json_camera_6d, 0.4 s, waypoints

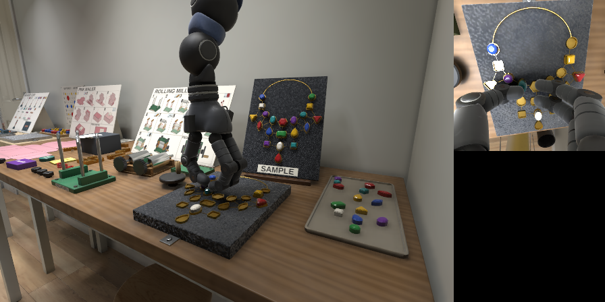R -31 75 499, 8 98 18, 75 6 -66, 17, tips 0 -21 159, 15 19 160, -15 19 160. Base. Camera 228, -1 -97 -23
{"arm": {"position": [-0.031, 0.075, 0.499], "rotation": [0.653, -0.190, 0.733, 0.753, 0.062, -0.655], "gripper": 0.017, "thumb": [0.000, -0.021, 0.159], "index": [0.015, 0.019, 0.160], "middle": [-0.015, 0.019, 0.160]}, "base": [0.000, 0.000, 0.000]}

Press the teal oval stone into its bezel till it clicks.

{"arm": {"position": [-0.021, 0.086, 0.498], "rotation": [0.653, -0.179, 0.736, 0.751, 0.032, -0.659], "gripper": 0.017, "thumb": [0.000, -0.021, 0.159], "index": [0.015, 0.019, 0.161], "middle": [-0.015, 0.018, 0.160]}, "base": [0.000, 0.000, 0.000]}
